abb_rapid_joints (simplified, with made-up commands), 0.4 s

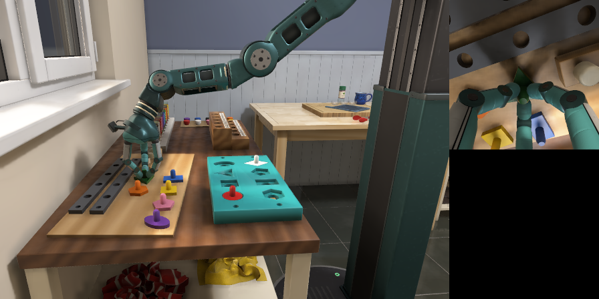R joints 2 43 40 29 -53 131, 651 20 834, 0 0 -100, -82 -57 0, 11, tips 0 -15 153, 11 7 153, -11 6 153. Torso joints 726. Base. Camera 517 827 1154, -10 -95 -31, -99 11 1
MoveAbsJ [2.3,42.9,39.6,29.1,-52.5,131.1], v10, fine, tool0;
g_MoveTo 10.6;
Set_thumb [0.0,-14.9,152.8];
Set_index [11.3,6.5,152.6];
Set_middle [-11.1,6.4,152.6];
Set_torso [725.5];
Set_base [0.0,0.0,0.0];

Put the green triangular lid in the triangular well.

MoveAbsJ [2.3,42.4,41.9,28.5,-54.0,132.2], v30, fine, tool0;
g_MoveTo 0.0;
Set_thumb [0.0,-8.9,149.0];
Set_index [3.7,2.2,147.7];
Set_middle [-1.5,0.7,147.1];
Set_base [0.1,0.0,0.0];
